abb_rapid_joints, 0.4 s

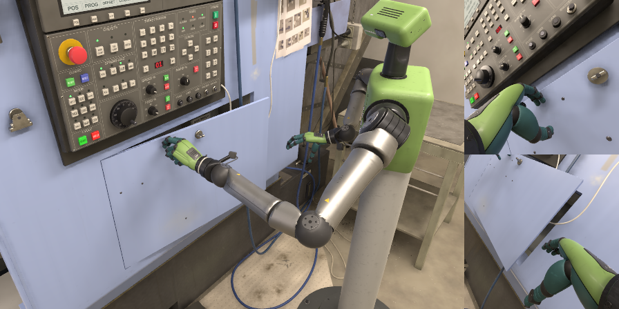R joints 41 69 -107 136 -48 -69 108, 358 -202 199, 51 9 -85, 84 15 52, 96, tips 15 -12 123, 21 105 124, 4 107 125, -13 107 122, -28 104 102. L joints 34 55 -39 96 -47 -15 113, 694 308 416, 84 -24 -48, -49 4 -87, 52, tips 15 -13 125, 23 -79 126, 7 -81 126, -10 -41 66, -21 -39 60. Camera 99 1254 1069, 32 -80 -51, -93 -36 -1
T_ROB_R: MoveAbsJ [40.5,68.5,-107.2,136.3,-48.1,-69.0,107.6], vmax, fine, tool0;
T_ROB_R: g_MoveTo 96.0;
T_ROB_R: Set_thumb [15.0,-12.2,123.0];
T_ROB_R: Set_index [21.1,105.4,124.0];
T_ROB_R: Set_middle [4.2,106.7,124.9];
T_ROB_R: Set_ring [-12.5,106.7,121.6];
T_ROB_R: Set_little [-28.1,104.4,102.2];
T_ROB_L: MoveAbsJ [33.9,55.2,-38.8,96.3,-46.9,-14.5,112.7], vmax, fine, tool0;
T_ROB_L: g_MoveTo 51.7;
T_ROB_L: Set_thumb [15.3,-13.2,124.6];
T_ROB_L: Set_index [23.5,-79.1,125.8];
T_ROB_L: Set_middle [6.6,-80.7,125.5];
T_ROB_L: Set_ring [-10.2,-40.6,65.8];
T_ROB_L: Set_little [-21.1,-39.3,59.7];

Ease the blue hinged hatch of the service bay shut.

T_ROB_R: Set_thumb [14.9,-12.0,123.1];
T_ROB_R: Set_index [20.9,105.2,124.0];
T_ROB_R: Set_middle [4.0,107.4,124.7];
T_ROB_L: MoveAbsJ [34.5,54.9,-39.3,95.9,-46.6,-14.5,112.3], vmax, fine, tool0;
T_ROB_L: g_MoveTo 53.0;
T_ROB_L: Set_thumb [15.1,-12.8,124.6];
T_ROB_L: Set_index [24.2,-82.2,126.1];
T_ROB_L: Set_middle [6.6,-80.8,125.5];
T_ROB_L: Set_ring [-10.3,-40.6,65.9];
T_ROB_L: Set_little [-21.5,-39.3,59.1];
